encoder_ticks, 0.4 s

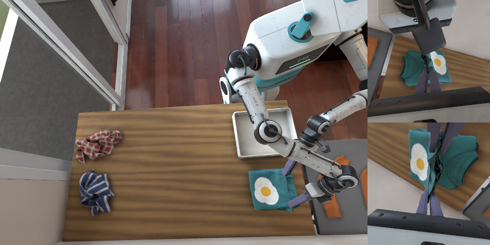R joints 85 8 -86 47 48 -100 -131, 664 -237 928, 23 -56 -79, 29 82 -50, 8. L joints 79 6 -90 90 42 -51 91, 537 -192 928, 52 -57 -63, -29 -82 50, 8. Torso joints 338. Base. Camera 434 -586 1899, -30 5 -95, 38 92 -7
3019,2138,1069,2583,2595,915,559,8,2942,2114,1026,3075,2523,1469,3083,8,338,0,0,2048

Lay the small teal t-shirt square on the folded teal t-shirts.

3018,2136,1067,2589,2591,917,563,7,2940,2123,1028,3079,2527,1473,3081,7,338,0,0,2048
